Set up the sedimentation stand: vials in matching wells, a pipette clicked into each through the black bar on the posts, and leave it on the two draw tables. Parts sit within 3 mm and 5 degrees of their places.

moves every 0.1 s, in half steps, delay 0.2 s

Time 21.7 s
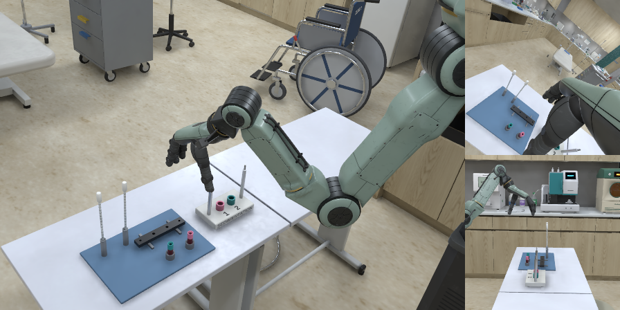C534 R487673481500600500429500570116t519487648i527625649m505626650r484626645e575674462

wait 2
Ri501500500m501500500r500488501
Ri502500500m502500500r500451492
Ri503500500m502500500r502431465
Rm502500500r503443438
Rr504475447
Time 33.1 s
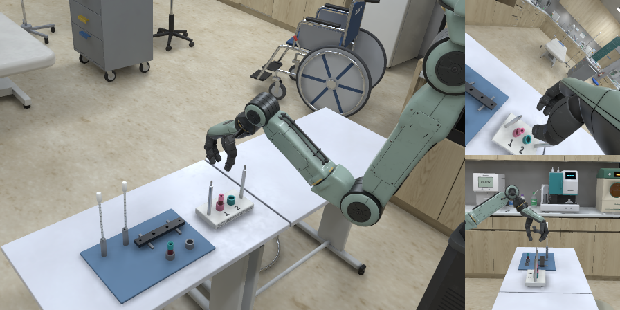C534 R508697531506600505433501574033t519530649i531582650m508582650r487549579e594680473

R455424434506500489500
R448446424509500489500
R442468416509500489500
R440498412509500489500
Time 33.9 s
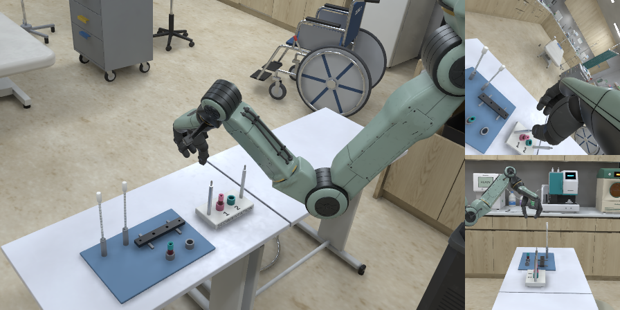C534 R490675503520596517433500575033t519530649i531582650m508582650r487549579e568671465

R471594456508500493500
R477602464506500492500
R481606472505498494500
R485606480505498497500
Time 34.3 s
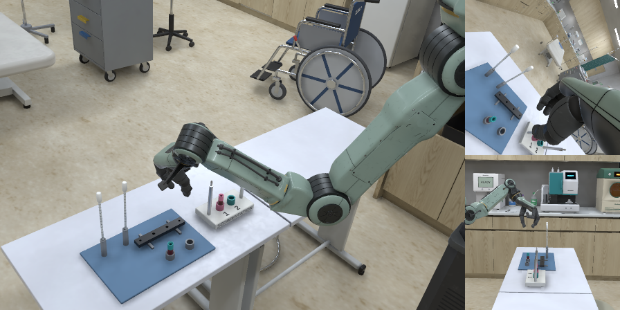C534 R480694489528593524433500575033t519530649i531582650m508582650r487549579e567671459

R490606487505500497500
R495598491504500498500
R497582495503500500500
R498556499
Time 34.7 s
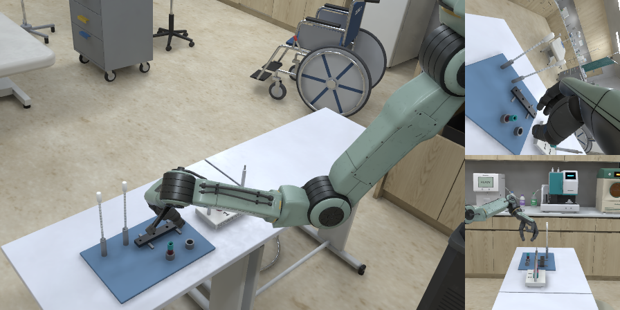C534 R477717484533590529433500574033t519530649i531582650m508582650r487549579e566670456

R502534501500498500500
R502516501
R502504501499500502500
hold
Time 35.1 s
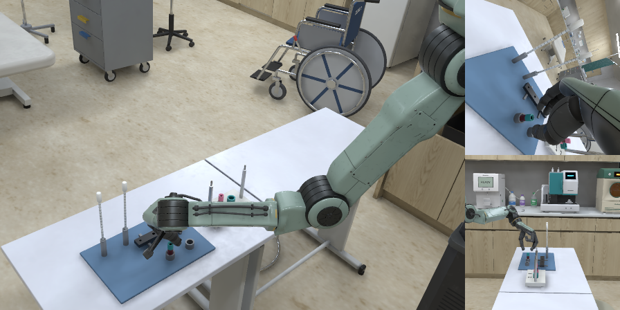C534 R476731483534589531433500574033t519530649i531582650m508582650r487549579e565669456

R500500500
hold
hold
R500512500t500502500i500496500m500497500
R500526500t500505500i500493500m500494500
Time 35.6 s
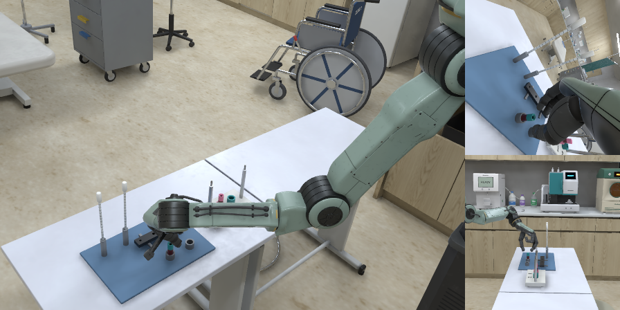C534 R476731483534589530433500574033t519530649i531582650m508582650r487549579e565669456

R499528502t500505500i500493500m500494500
R499524502t500505500i500493499m500494499
R500520500t500504500i500493500m500494500
R500516500t500504500i500494500m500494500
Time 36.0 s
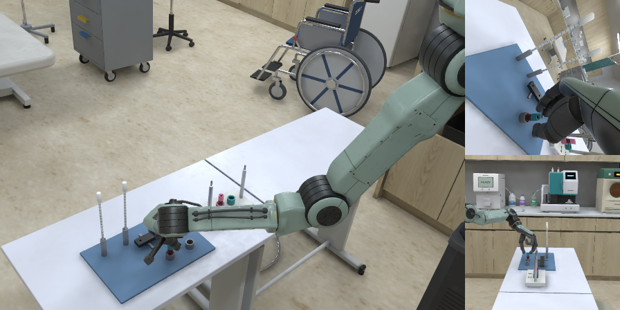C534 R476736483534589530433500574023t519534649i531576651m508577650r487549579e565669456

R500510500t500505500i500494500m500495500
Rt500505500i500493500m500494500
Rt500502499i499498499m500499499
R501500498498500499500t501506498i499497498m500498498r500500498
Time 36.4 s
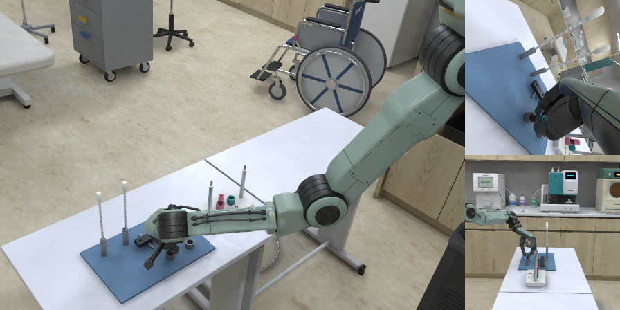C534 R476739483534589530433500574012t519539649i531569651m508570650r487549579e564669456

Rr500500496
hold
R502500501r500500497
Rr500500497
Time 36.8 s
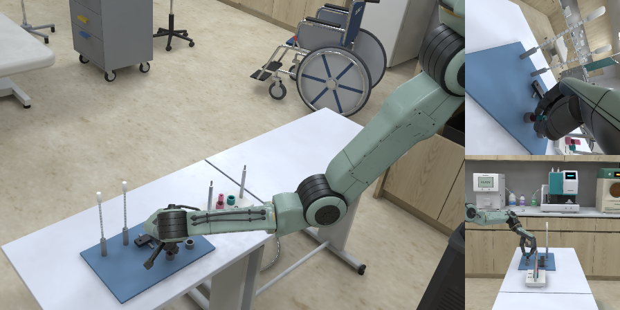C534 R476739483534589530433501574010t520540649i531568650m508569650r487549577e564669456

hold
Rr500501497
R500496500
R500480500
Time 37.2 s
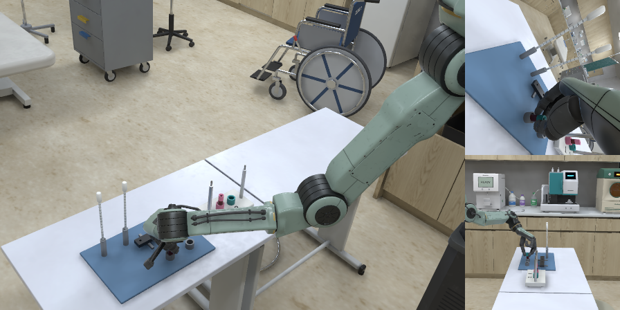C534 R476739483534589530433501574010t520540649i531568650m508569650r487549573e564669456

R502462501
R505444504
R513434510
R529430525500500500500
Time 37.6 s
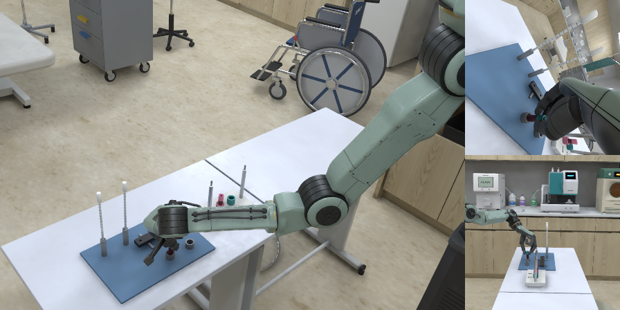C534 R476735483534589530433500574010t520540649i531568650m508569650r487550571e565669456

R544430537499500502500
R554436551
R561442561498500499500
R565450569497500500500
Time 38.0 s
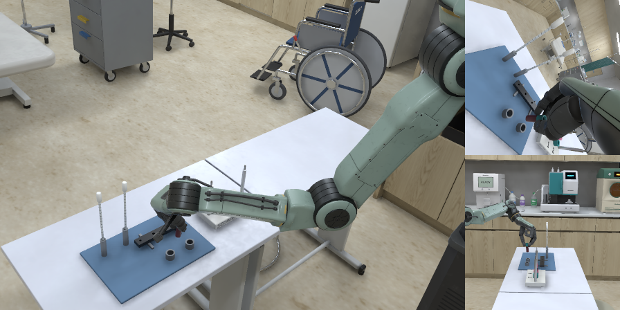C534 R482720488532590529433500574010t520540649i531568650m508569650r487550571e572673458

R564456574497502500500
R565464579498502499500
R562474582498500499500
R559484587497500500500
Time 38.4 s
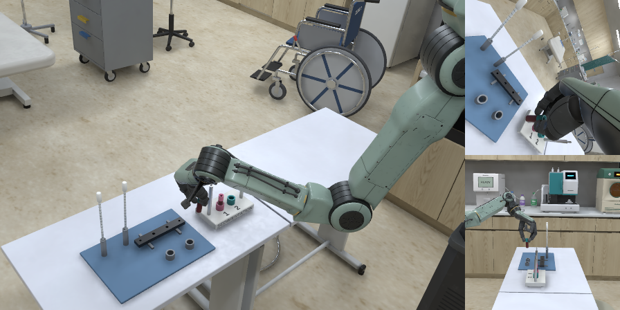C534 R496708502531591527433501574010t520540649i531568650m508569650r487550571e584677463

R556492590
R553508591499500502500
R547524588
R541546581499502502500
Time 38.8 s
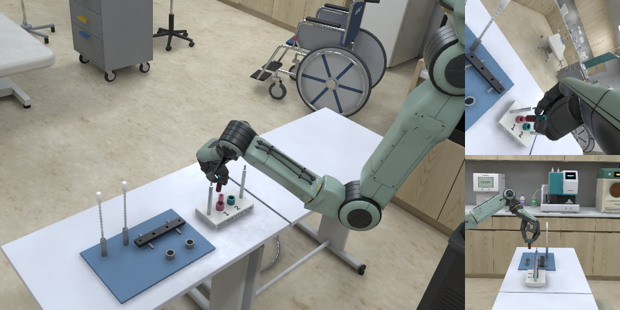C534 R509704521531592525433503574010t520540649i531568650m508569650r487550571e592680467

R531566570
R520576549
R510576526500498503500
R504558508
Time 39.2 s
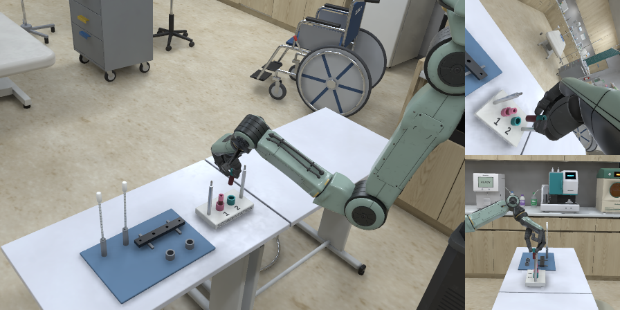C534 R518714539530593522433503574010t520540649i531568650m508569650r487550571e598681470

R500536500502500501500
R498518499
hold
hold
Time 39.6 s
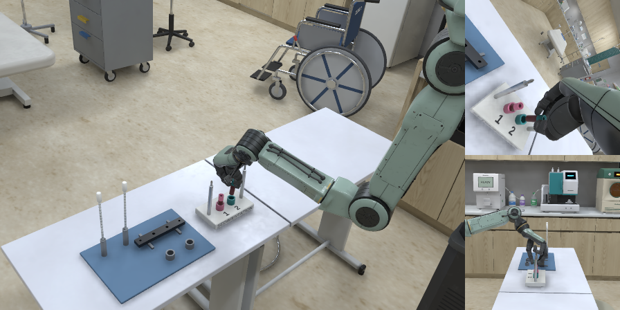C534 R519726543529593523433503574010t520540649i531568650m508569650r487550571e601681469

hold
hold
R502504501
R503508502
R503512502
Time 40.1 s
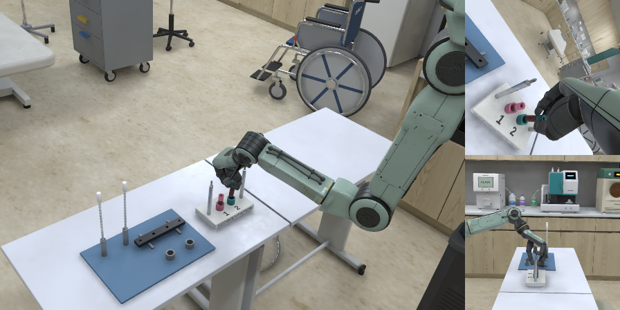C534 R519727543529593523433503574010t520540649i531568650m508569650r487550571e601681469

R502512501
R500514500
R498518499
R497522498502500494500
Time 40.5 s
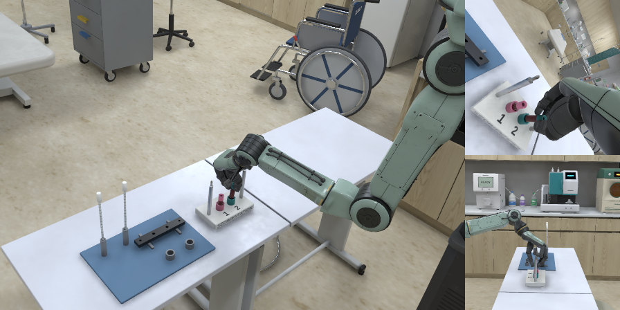C534 R520729543529593523433503574010t520540649i531568650m508569650r487550571e601681469

R492520497506500487500
R492516497506500487500
R494512498503498492500
R498506499502498497500
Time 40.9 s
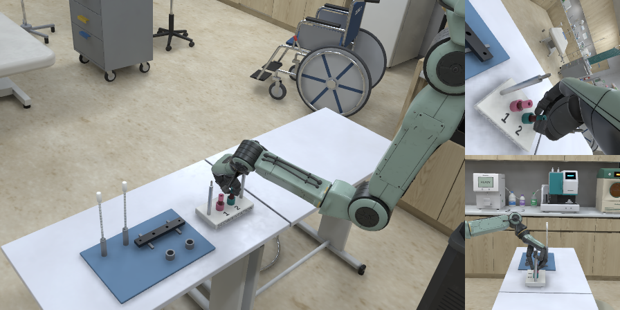C534 R519734543534591525433505574010t520540649i531568650m508569650r487550571e599681470

R500502500
hold
R500502500
hold
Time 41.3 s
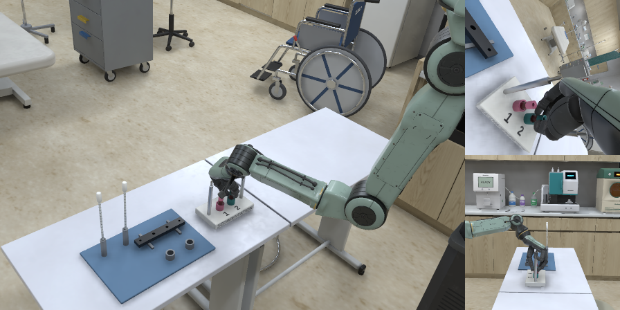C534 R519735543537589527433506574010t519540649i531568650m508569649r487550571e598680470

hold
R500500500t501503499i499498499m500499500
Rt501500500i500499500m500499500
R500500500t500499500i500501500m500501500
Ri500501500
Rt500499500i500502500m500502500
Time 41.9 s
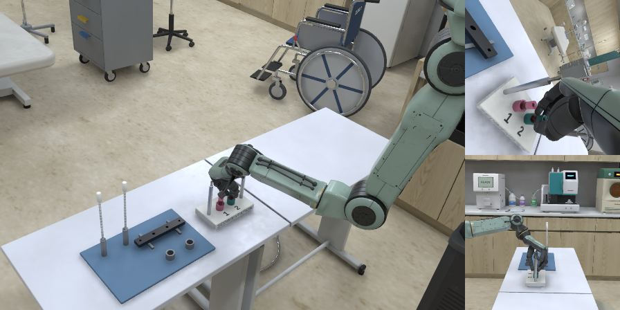C534 R518735543537589527433506574011t519539649i531568650m508569650r487550571e598680470

R500496500t500499500m500502500
R500478500t500495500i500505500m500506500
R500456500t500492500i500510500m500509500r500499504
R498430499498500503500t500490500i500513500m500511500r500499506
R491410495495502506500t500490500i500513500m500511500r500499506
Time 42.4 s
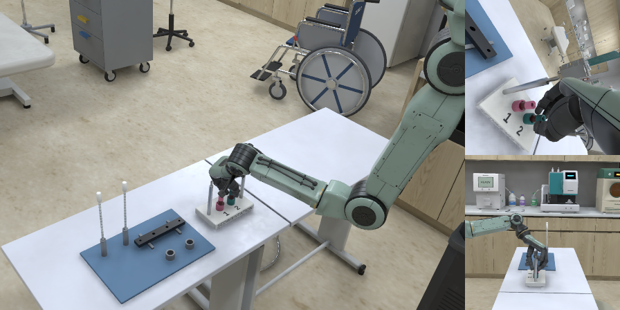C534 R518733542537589527433505574017t519536649i531571650m508573650r487550571e598681470

R478402485494502508500m500508500r500500504
R463406473491500511500t500497500
R443430460489500511500
R426460449489502511500r500500501
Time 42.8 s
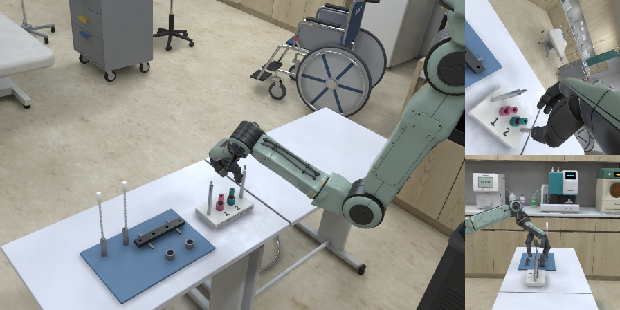C534 R516715541532591524433504574043t519525649i531586650m508586650r487548578e596680471

R415490443489502514500
R415514440488500516500
R421532442488500516500
R424544445489500517500
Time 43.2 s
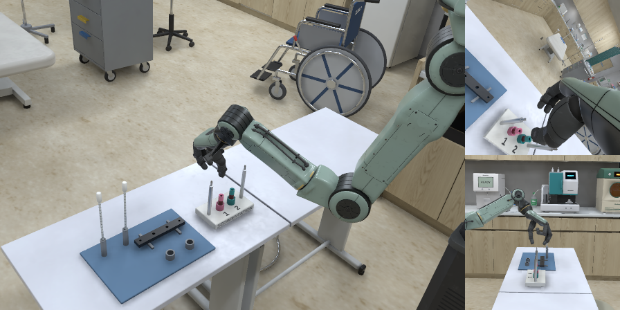C534 R500705530523596517433503574045t519524649i531587650m508588650r487549579e586678472

R426556449489500517500
R429564451489500517500
R435572454489500517500
R439574457490500515500
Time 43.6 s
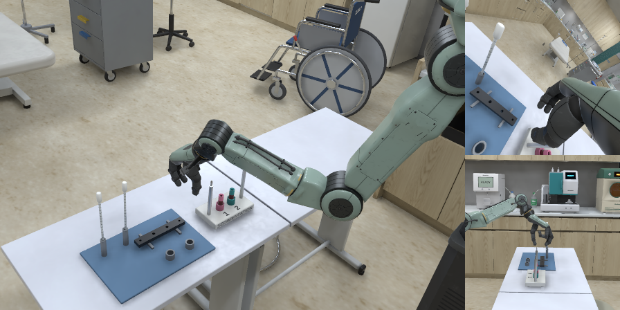C534 R483715517512599508433502574045t519524649i531587650m508588650r487549580e580676471

R453574466493500512500
R467570474495500509500
R483554486497500508500
R494534495
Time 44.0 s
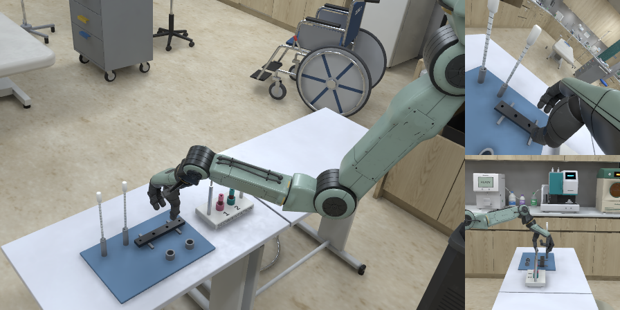C534 R469731508503600502433501574045t519524649i531587650m508588650r487549580e575674470

R500516500
hold
hold
hold
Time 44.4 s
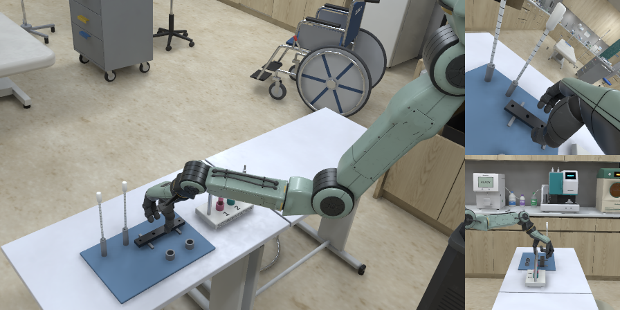C534 R467739506500600500433500574045t519524649i531587650m508588650r487549580e574674470

hold
R502514501t500504500i500496500m500497500
R502526501t500506500i500494500m500495500
R502528501i500494500
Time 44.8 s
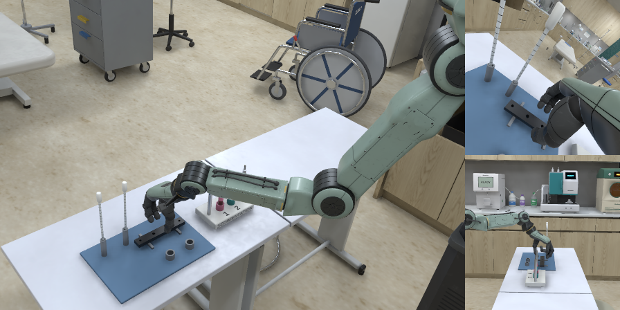C534 R467739506500600500433500574045t519524649i531587650m508588650r487549580e574674470

R500526500t500505500i500494500m500495500
R500522500t500504500i500494500m500495500
R500516500t500504500i499494500m500495500
R500508500499502502500t500505500i499494500m500495500
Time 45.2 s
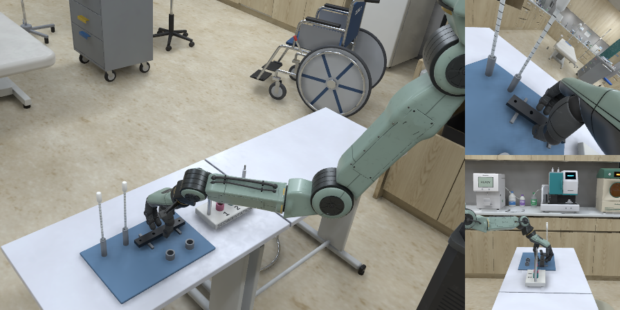C534 R467746506500600500433500574030t519531649i531579650m508581650r487549580e574673470

Rt500505500i500499500m500495500
Rt500500499m500495500
Rt501503499i500496499m500499500
Rt501507499i499494499m500499499r500500498
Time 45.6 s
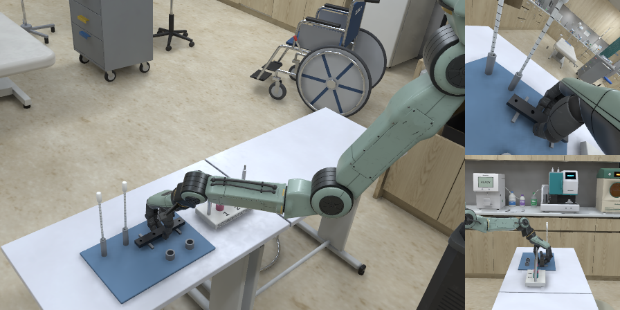C534 R467747506500600500433500575024t519534649i531576651m508576650r487549580e573673470

Rt501508499r500500496
hold
Rr500500497
Rm499498499r500500497
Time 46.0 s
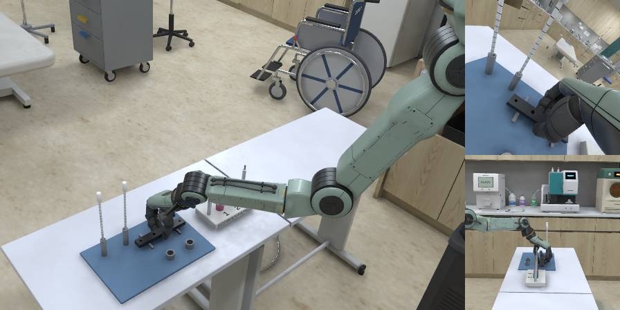C534 R467747506500600500433500575023t519534649i531575651m509576650r487549577e574673470

hold
R500498500m500498499r500501497
R500482500
R500460503
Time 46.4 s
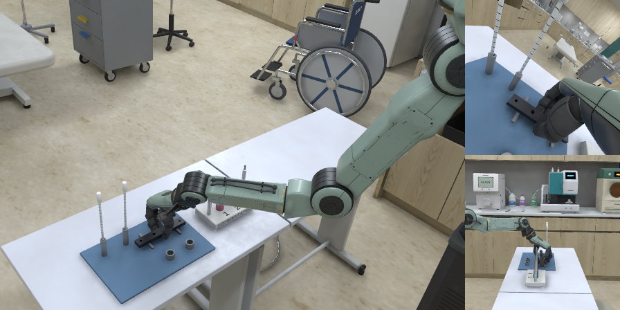C534 R467747506500600500433500575023t519534649i531575651m508576650r487549573e574673470

R504432511
R511414521
R518410535
R528412548501498498500
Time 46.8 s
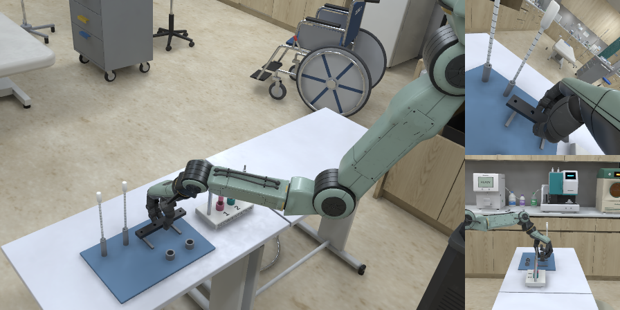C534 R468736508499600500433500575023t519534649i531575651m508576649r487550571e575674470

R541418558
R551428561
R562436564
R570446563
